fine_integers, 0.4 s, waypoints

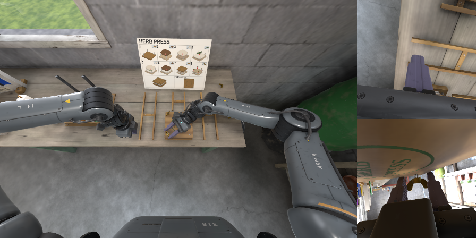R 388 53 80, -41 71 -57, -87 -50 0, 37. L 380 229 132, 0 0 -100, 100 0 0, 0. Base. Head 0 69. Camera 216 0 728, 37 0 -93, 0 -100 0
38842,5251,7990,-21098,12167,11013,3736,38046,22932,13188,-22234,-22165,42,0,0,0,0,2,11970

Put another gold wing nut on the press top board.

38844,5251,7793,-21104,12228,11036,5536,38018,22961,13189,-22233,-22165,43,0,1,-15,0,-27,11961
